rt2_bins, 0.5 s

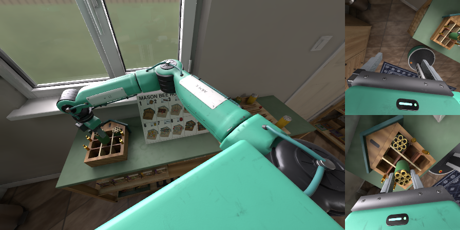R 578 134 167, 0 0 -100, -84 -54 0, 45. L 491 507 442, 0 0 -100, 0 -100 0, 110. Base. Head -28 48. Camera 125 -34 656, 59 -32 -74, -48 -88 0

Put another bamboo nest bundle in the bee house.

0 128 129 114 128 128 128 170 128 128 128 128 128 128 0 128 128 128 128 128
